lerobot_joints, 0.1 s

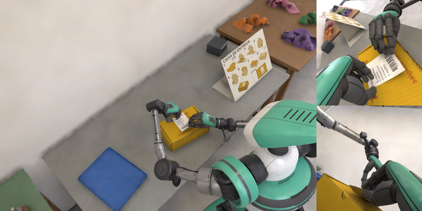R joints 36 33 -60 106 56 10 -17, 488 99 116, 52 73 -44, 25 36 90, 0, tips 15 41 124, 21 51 126, 4 51 125, -13 52 121, -28 49 109. L joints 67 36 -45 74 92 -86 -59, 570 158 122, 1 -2 -100, -6 100 -3, 16, tips 16 -33 123, 21 -64 125, 4 -65 125, -12 -65 122, -27 -67 109. Torso joints 231. Base. Camera -203 605 1378, 57 -26 -78, -50 -86 -7
{"right_j1.pos": 35.6, "right_j2.pos": 33.0, "right_j3.pos": -60.1, "right_j4.pos": 105.6, "right_j5.pos": 56.2, "right_j6.pos": 10.2, "right_j7.pos": -16.9, "right_grip.pos": 0, "right_thumb_x.pos": 15.4, "right_thumb_y.pos": 40.6, "right_thumb_z.pos": 123.9, "right_index_x.pos": 21.1, "right_index_y.pos": 51.3, "right_index_z.pos": 125.5, "right_middle_x.pos": 4.2, "right_middle_y.pos": 51.4, "right_middle_z.pos": 125.2, "right_ring_x.pos": -12.6, "right_ring_y.pos": 51.6, "right_ring_z.pos": 121.1, "right_little_x.pos": -27.8, "right_little_y.pos": 49.3, "right_little_z.pos": 109.3, "left_j1.pos": 67.4, "left_j2.pos": 35.9, "left_j3.pos": -44.7, "left_j4.pos": 74.5, "left_j5.pos": 91.7, "left_j6.pos": -86.3, "left_j7.pos": -59.2, "left_grip.pos": 17, "left_thumb_x.pos": 15.6, "left_thumb_y.pos": -33.5, "left_thumb_z.pos": 122.9, "left_index_x.pos": 21.3, "left_index_y.pos": -64.0, "left_index_z.pos": 124.7, "left_middle_x.pos": 4.3, "left_middle_y.pos": -65.4, "left_middle_z.pos": 124.6, "left_ring_x.pos": -12.4, "left_ring_y.pos": -65.3, "left_ring_z.pos": 121.7, "left_little_x.pos": -27.0, "left_little_y.pos": -67.3, "left_little_z.pos": 109.2, "t1.pos": 230.9, "forward.pos": 0.0, "left.pos": 0.0, "turn_left.pos": 0.0}

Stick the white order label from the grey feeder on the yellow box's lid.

{"right_j1.pos": 36.2, "right_j2.pos": 33.5, "right_j3.pos": -61.4, "right_j4.pos": 105.0, "right_j5.pos": 55.8, "right_j6.pos": 11.4, "right_j7.pos": -16.0, "right_grip.pos": 0, "right_thumb_x.pos": 16.6, "right_thumb_y.pos": 51.0, "right_thumb_z.pos": 120.3, "right_index_x.pos": 20.3, "right_index_y.pos": 41.7, "right_index_z.pos": 121.6, "right_middle_x.pos": 3.9, "right_middle_y.pos": 47.7, "right_middle_z.pos": 123.5, "right_ring_x.pos": -12.5, "right_ring_y.pos": 50.9, "right_ring_z.pos": 120.8, "right_little_x.pos": -27.8, "right_little_y.pos": 49.2, "right_little_z.pos": 109.3, "left_j1.pos": 66.8, "left_j2.pos": 34.2, "left_j3.pos": -45.4, "left_j4.pos": 74.8, "left_j5.pos": 90.4, "left_j6.pos": -84.7, "left_j7.pos": -58.0, "left_grip.pos": 19, "left_thumb_x.pos": 15.3, "left_thumb_y.pos": -32.2, "left_thumb_z.pos": 123.2, "left_index_x.pos": 20.9, "left_index_y.pos": -63.2, "left_index_z.pos": 125.1, "left_middle_x.pos": 4.3, "left_middle_y.pos": -64.4, "left_middle_z.pos": 125.1, "left_ring_x.pos": -12.4, "left_ring_y.pos": -65.6, "left_ring_z.pos": 121.7, "left_little_x.pos": -27.1, "left_little_y.pos": -67.6, "left_little_z.pos": 109.2, "t1.pos": 230.9, "forward.pos": 0.0, "left.pos": 0.1, "turn_left.pos": 0.0}
